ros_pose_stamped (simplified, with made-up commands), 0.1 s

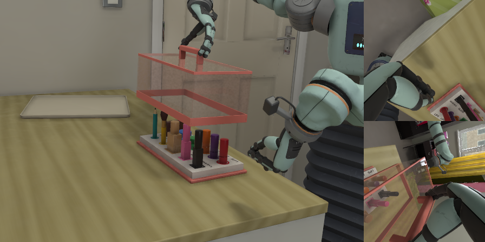R 436 -316 1075, 48 -13 -87, 27 96 0, 81, tips 13 -16 100, 19 93 102, 4 93 104. L 541 -36 915, -18 -95 -25, -2 -25 97, 0, tips 10 -33 104, 18 -39 104, 3 -42 105. Base. Camera 1196 425 1195, -68 -68 -27, -72 70 4
right_pose: {position: {x: 0.4357, y: -0.3159, z: 1.0749}, orientation: {x: 0.130, y: 0.957, z: -0.035, w: 0.256}}
right_gripper: {position: 0.0806}
right_thumb: {thumb_x: 0.0129, thumb_y: -0.0163, thumb_z: 0.0998}
right_index: {index_x: 0.0188, index_y: 0.0931, index_z: 0.1024}
right_middle: {middle_x: 0.0042, middle_y: 0.0925, middle_z: 0.1040}
left_pose: {position: {x: 0.5414, y: -0.0358, z: 0.9154}, orientation: {x: 0.788, y: -0.062, z: -0.068, w: 0.608}}
left_gripper: {position: 0.0000}
left_thumb: {thumb_x: 0.0098, thumb_y: -0.0335, thumb_z: 0.1037}
left_index: {index_x: 0.0181, index_y: -0.0386, index_z: 0.1043}
left_middle: {middle_x: 0.0032, middle_y: -0.0416, middle_z: 0.1053}
base: {forward: 0.0000, left: 0.0000, turn_left: 0.000}

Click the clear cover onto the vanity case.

right_pose: {position: {x: 0.4342, y: -0.3151, z: 1.0773}, orientation: {x: 0.130, y: 0.957, z: -0.036, w: 0.256}}
right_thumb: {thumb_x: 0.0099, thumb_y: -0.0110, thumb_z: 0.1014}
right_index: {index_x: 0.0170, index_y: 0.0835, index_z: 0.1048}
right_middle: {middle_x: 0.0046, middle_y: 0.0870, middle_z: 0.1047}
left_pose: {position: {x: 0.5403, y: -0.0353, z: 0.9158}, orientation: {x: 0.788, y: -0.063, z: -0.068, w: 0.608}}
left_thumb: {thumb_x: 0.0110, thumb_y: -0.0364, thumb_z: 0.1028}
left_index: {index_x: 0.0180, index_y: -0.0404, index_z: 0.1042}
left_middle: {middle_x: 0.0034, middle_y: -0.0408, middle_z: 0.1044}
base: {forward: -0.0001, left: -0.0001, turn_left: 0.000}
